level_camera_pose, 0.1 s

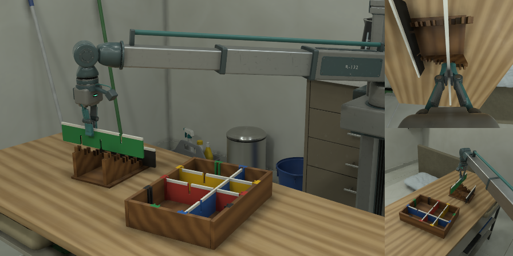R -308 509 1605, 0 100 0, -55 0 -84, 4. Base. Camera 1470, -1 30 95, 100 2 0
R423627651500600500445500416004 B500500500

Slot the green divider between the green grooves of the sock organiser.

R430618646500600500436500423000
